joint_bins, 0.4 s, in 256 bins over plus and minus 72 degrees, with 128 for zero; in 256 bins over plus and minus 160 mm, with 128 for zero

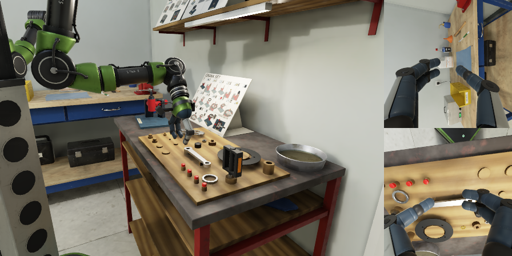R joints 46 -21 115 -39 -93 -92, 201 -443 940, 1 1 -100, 72 69 1, 47, tips 0 -32 129, 12 32 130, -12 31 130. L joints 20 8 124 0 -99 0, 611 413 1241, 90 33 -30, -29 -10 -95, 30, tips 0 24 145, 12 -23 146, -12 -23 146. Torso joints 802. Base. Camera -504 -705 1223, 91 29 -30, 31 -95 1

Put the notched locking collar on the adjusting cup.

162 137 112 135 160 97 95 128 128 128 128 128 128 128 128 128 128 128 128 128 128 128 61 128 128 128 128 128 128 128 128 128 128 128 128 128
